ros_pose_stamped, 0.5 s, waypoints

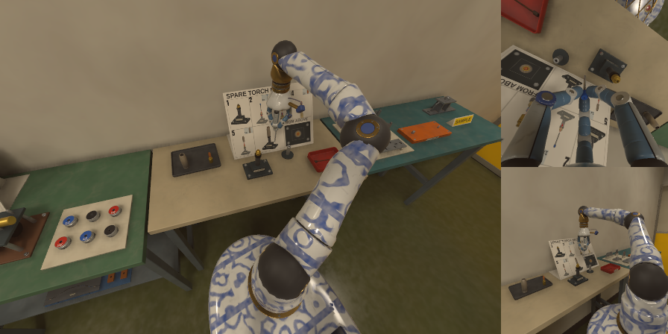R 484 -274 216, 0 -2 -100, 27 96 -2, 6, tips 0 -12 146, 10 6 146, -9 5 146. Base. Camera 7 113 678, 56 -32 -76, -49 -87 0
pose: {position: {x: 0.4841, y: -0.2740, z: 0.2160}, orientation: {x: 0.135, y: 0.991, z: -0.011, w: 0.001}}
gripper: {position: 0.0063}
thumb: {thumb_x: 0.0000, thumb_y: -0.0115, thumb_z: 0.1459}
index: {index_x: 0.0097, index_y: 0.0057, index_z: 0.1461}
middle: {middle_x: -0.0094, middle_y: 0.0052, middle_z: 0.1462}
base: {forward: 0.0000, left: 0.0000, turn_left: 0.000}

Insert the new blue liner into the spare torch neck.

pose: {position: {x: 0.4796, y: -0.1901, z: 0.2304}, orientation: {x: 0.136, y: 0.991, z: -0.007, w: -0.002}}
gripper: {position: 0.0000}
thumb: {thumb_x: 0.0000, thumb_y: -0.0016, thumb_z: 0.1412}
index: {index_x: -0.0032, index_y: -0.0017, index_z: 0.1382}
middle: {middle_x: 0.0038, middle_y: -0.0022, middle_z: 0.1386}
base: {forward: 0.0001, left: 0.0001, turn_left: 0.000}
